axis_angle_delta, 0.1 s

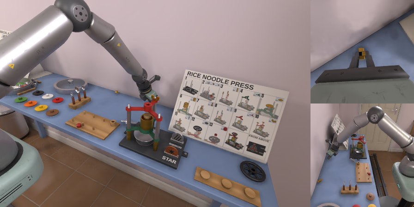R 687 -222 15, 42 -21 -88, -44 -90 0, 19. Base. Camera -41 -518 490, 80 31 -51, 41 -91 9

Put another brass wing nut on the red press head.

position: -0.4 0.1 2.1; rotation: 0.00 0.00 -1.00 1.0; gripper: 0.0
